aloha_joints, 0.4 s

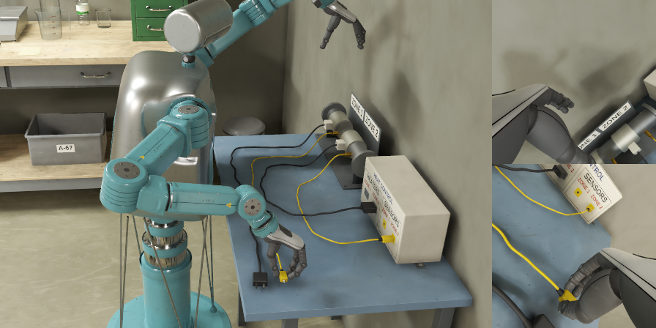R joints 102 125 -108 132 66 -46 11, 297 -495 30, -5 -9 -99, 100 1 -5, 17, tips 15 28 124, 21 59 126, 4 60 126. L joints 133 20 -80 75 84 -98 54, 556 98 413, 0 0 -100, -100 0 0, 96, tips 15 12 123, 21 -106 124, 4 -106 125. Torso joints 258. Base. Camera 39 -1667 953, 12 88 -47, 99 -12 3
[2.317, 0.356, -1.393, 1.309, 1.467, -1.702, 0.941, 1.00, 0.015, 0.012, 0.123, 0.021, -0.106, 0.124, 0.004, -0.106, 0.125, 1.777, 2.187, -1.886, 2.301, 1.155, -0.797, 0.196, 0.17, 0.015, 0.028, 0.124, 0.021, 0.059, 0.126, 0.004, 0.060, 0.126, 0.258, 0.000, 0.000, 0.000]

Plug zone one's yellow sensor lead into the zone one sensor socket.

[2.317, 0.356, -1.393, 1.309, 1.467, -1.702, 0.941, 1.00, 0.015, 0.012, 0.123, 0.021, -0.106, 0.124, 0.004, -0.106, 0.125, 1.732, 1.975, -1.651, 2.158, 1.543, -1.055, -0.011, 0.00, 0.017, 0.051, 0.117, 0.020, 0.049, 0.121, 0.004, 0.051, 0.123, 0.258, 0.000, 0.000, 0.000]
